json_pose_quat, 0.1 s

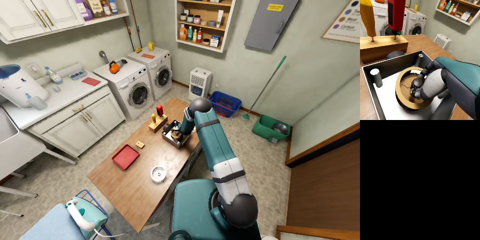R 590 238 76, -4 35 -94, 99 -10 -7, 19, tips 15 23 124, 15 71 125, 6 42 70. Base. Camera 16 178 955, 63 4 -78, 6 -100 0
{"arm": {"position": [0.590, 0.238, 0.076], "rotation": [0.144, -0.733, -0.656, -0.104], "gripper": 0.019, "thumb": [0.015, 0.023, 0.124], "index": [0.015, 0.071, 0.125], "middle": [0.006, 0.042, 0.070]}, "base": [0.000, 0.000, 0.000]}

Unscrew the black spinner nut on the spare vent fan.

{"arm": {"position": [0.589, 0.236, 0.074], "rotation": [0.214, -0.786, -0.523, -0.253], "gripper": 0.020, "thumb": [0.015, 0.022, 0.124], "index": [0.015, 0.072, 0.125], "middle": [0.006, 0.043, 0.073]}}
